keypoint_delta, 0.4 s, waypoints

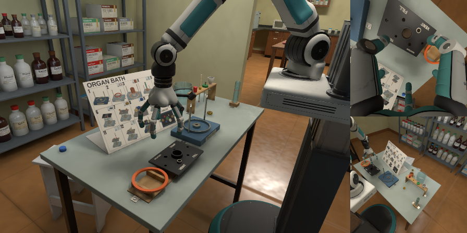R -28 386 735, 1 100 1, -84 1 -55, 129, tips 0 -73 147, 69 -23 146, 43 58 146, -42 58 146, -69 -23 146. Base. Camera 552, 2 43 90, 100 -5 0

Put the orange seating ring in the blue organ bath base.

R468599376518500468479499527i501499500m500501500r499501500l499499500 B500500500
